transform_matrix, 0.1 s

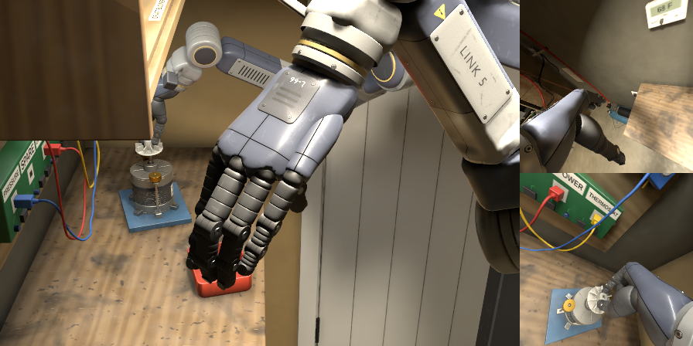R 443 -556 1033, 4 -3 -100, 73 -68 5, 5, tips 15 32 125, 15 59 127, 6 45 64, -10 42 57, -21 41 52. L 626 278 1353, 4 -8 -100, -93 -36 -1, 96, tips 15 12 123, 21 -106 124, 4 -106 125, -13 -107 122, -28 -104 102. Base. Camera 851 721 1678, -40 -78 -48, -89 46 0
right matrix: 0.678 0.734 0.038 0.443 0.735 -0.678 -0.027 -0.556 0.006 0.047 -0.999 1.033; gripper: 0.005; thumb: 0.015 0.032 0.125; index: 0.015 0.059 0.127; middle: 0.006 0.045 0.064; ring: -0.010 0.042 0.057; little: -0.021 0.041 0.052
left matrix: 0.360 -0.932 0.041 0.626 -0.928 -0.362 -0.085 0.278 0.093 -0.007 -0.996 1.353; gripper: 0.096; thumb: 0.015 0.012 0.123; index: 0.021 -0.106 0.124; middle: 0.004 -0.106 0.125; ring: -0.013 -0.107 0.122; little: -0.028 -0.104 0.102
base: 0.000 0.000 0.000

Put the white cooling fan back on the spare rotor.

right matrix: 0.679 0.733 0.039 0.442 0.734 -0.678 -0.032 -0.556 0.003 0.051 -0.999 1.031; gripper: 0.000; thumb: 0.016 0.043 0.122; index: 0.017 0.048 0.124; ring: -0.010 0.043 0.057; little: -0.021 0.042 0.052
left matrix: 0.360 -0.932 0.040 0.626 -0.928 -0.362 -0.086 0.278 0.094 -0.007 -0.996 1.353
